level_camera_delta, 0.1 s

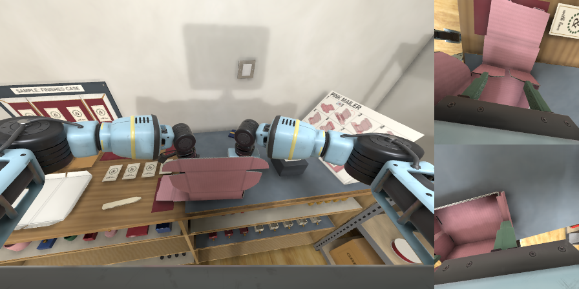R 97 492 383, -1 100 0, 100 1 2, 0. L -109 496 367, 1 100 1, -4 -1 100, 77. Base. Head 0 41. Camera 584, 0 66 75, 100 0 0

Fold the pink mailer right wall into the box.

R501514501 L499506499500500500501 B500500500
